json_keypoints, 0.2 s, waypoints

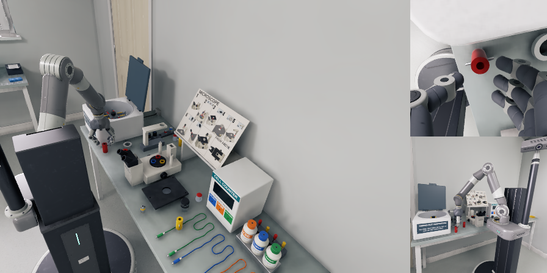R 375 -304 879, -1 -4 -100, -25 -97 4, 45, tips 0 -35 176, 30 33 178, 0 33 178, -30 34 178. Base. Camera -955 36 1844, 62 -55 -56, -60 -79 12
{"arm": {"points": [376.5, -299.0, 999.2, 383.2, -272.4, 877.9, 367.0, -335.4, 880.7], "thumb": [0.0, -35.1, 175.6], "index": [30.3, 33.4, 177.9], "middle": [0.0, 33.4, 178.3], "ring": [-30.3, 33.5, 178.1]}, "base": [0.0, 0.0, 0.000]}

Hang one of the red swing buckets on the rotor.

{"arm": {"points": [390.4, -304.8, 977.4, 396.9, -277.4, 856.2, 380.4, -341.1, 858.8], "thumb": [0.0, -35.5, 175.7], "index": [30.3, 33.5, 177.8], "middle": [0.0, 33.8, 178.4], "ring": [-30.3, 33.8, 178.0]}, "base": [0.3, 0.0, 0.000]}
